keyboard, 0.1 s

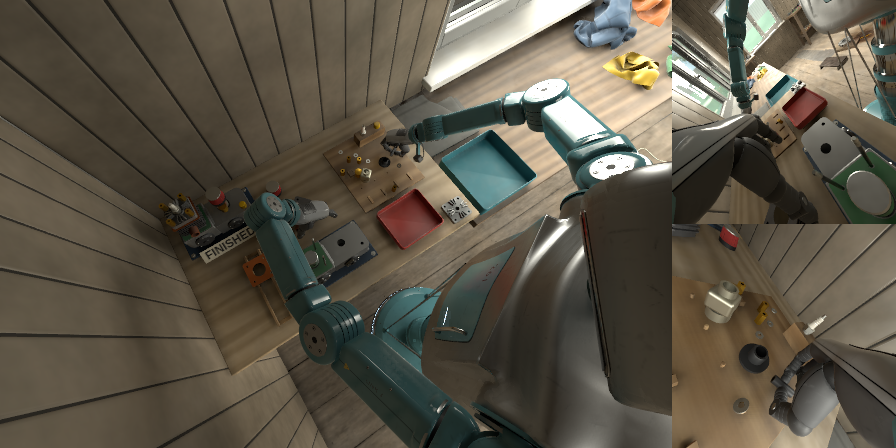R 177 979 636, 0 100 0, -83 0 55, 1, tips 18 35 106, 19 56 108, 6 44 63. L -73 812 299, 0 100 0, -85 0 -53, 68, tips 15 10 124, 15 -103 124, 6 -44 74. Base. Camera 993, -3 94 35, 100 3 0

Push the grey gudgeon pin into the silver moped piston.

R> r2 x1
